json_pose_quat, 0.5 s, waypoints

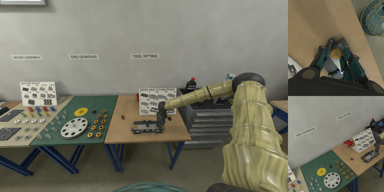R 643 -346 949, 1 0 -100, -44 90 0, 37. Base. Head -17 36. Camera 134 -27 1698, 78 -24 -58, -29 -96 0
{"arm": {"position": [0.643, -0.346, 0.949], "rotation": [0.003, -0.228, 0.974, 0.000], "gripper": 0.037}, "base": [0.000, 0.000, 0.000], "head": [-0.299, 0.621]}

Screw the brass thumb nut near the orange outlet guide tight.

{"arm": {"position": [0.642, -0.346, 0.950], "rotation": [0.003, 0.032, 0.999, 0.000], "gripper": 0.020}, "base": [-0.001, 0.000, 0.000], "head": [-0.296, 0.621]}
